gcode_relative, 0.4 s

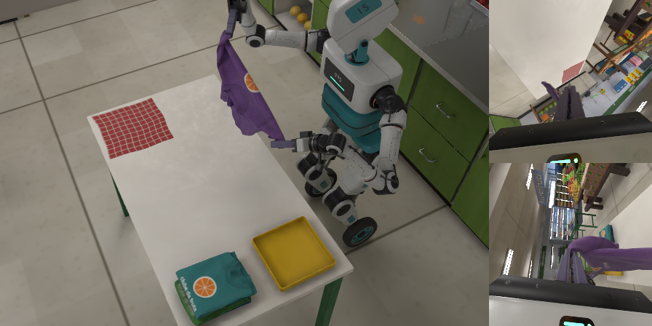R 552 -175 1399, 58 80 -15, -12 -10 -99, 5. L 545 171 1119, 49 -73 -48, 83 23 50, 4. Base. Camera 1237 1258 2557, -29 -57 -77, -88 47 -1

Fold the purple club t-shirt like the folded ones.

T1 G91 G1 X10.9 Y-25.0 Z-16.5 A-1.1 B1.5 C-5.1 S1.9
T2 G91 G1 X14.7 Y27.6 Z56.1 A8.5 B-11.8 C1.1 S0.0
